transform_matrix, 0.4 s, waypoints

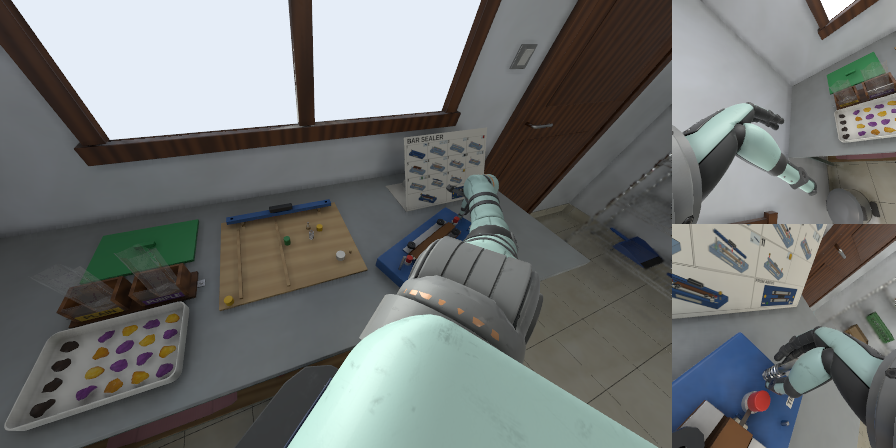R 55 -876 879, 4 2 -100, -18 -98 -3, 24, tips 12 20 105, 20 57 106, 6 57 105. L 386 327 1345, 0 0 -100, -100 0 0, 81, tips 13 10 103, 18 -89 104, 3 -90 105. Base. Head -52 44. Camera 69 -66 1449, 41 -57 -72, -79 -62 4
right matrix: 0.983 -0.176 0.041 0.055 -0.177 -0.984 0.019 -0.876 0.037 -0.026 -0.999 0.879; gripper: 0.024; thumb: 0.012 0.020 0.105; index: 0.020 0.057 0.106; middle: 0.006 0.057 0.105
left matrix: -0.001 -1.000 0.001 0.386 -1.000 0.001 0.000 0.327 0.000 -0.001 -1.000 1.345; gripper: 0.081; thumb: 0.013 0.010 0.103; index: 0.018 -0.089 0.104; middle: 0.003 -0.090 0.105
base: 0.000 0.000 0.000
head: -0.906 0.767

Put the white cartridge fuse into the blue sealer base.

right matrix: 0.983 -0.176 0.041 0.055 -0.177 -0.984 0.019 -0.876 0.037 -0.026 -0.999 0.883; gripper: 0.025; thumb: 0.013 0.020 0.105; index: 0.020 0.058 0.106; middle: 0.006 0.058 0.105
left matrix: 0.000 -1.000 0.000 0.386 -1.000 0.000 -0.001 0.327 0.001 0.000 -1.000 1.344
base: 0.000 0.000 -0.001
